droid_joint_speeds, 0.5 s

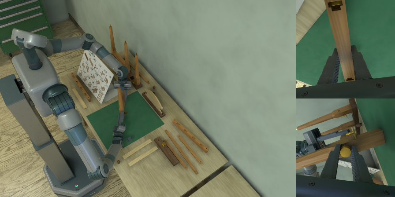R joints -1 43 -51 91 12 33 -48, 449 -135 855, 60 80 0, -37 28 -88, 25. L joints 68 16 -103 84 -94 59 -60, 529 -27 848, -18 -25 -95, 80 -60 0, 26. Torso joints 874. Base. Camera 5 -1095 2448, 35 49 -80, 83 -56 2

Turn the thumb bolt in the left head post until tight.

[-0.15, -0.10, 0.30, 0.01, -0.46, -0.04, -0.86, 0.73, 0.00, 0.00, 0.00, 0.00, 0.00, 0.00, 0.00, 0.99, 0.000, 0.000, 0.000, 0.000]
